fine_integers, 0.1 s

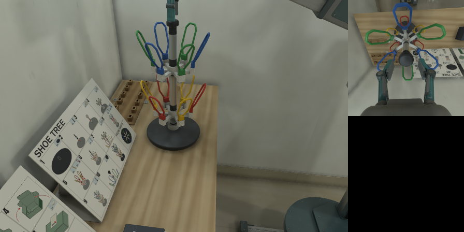R 785 -67 499, 0 0 -100, 0 100 0, 60. Base. Camera 652 834 749, 12 -80 -59, -99 -14 -1
78498,-6721,49927,78,31413,-15,5976,0,0,0

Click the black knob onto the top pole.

74844,-6775,52474,78,31107,54,5973,-3,-2,0
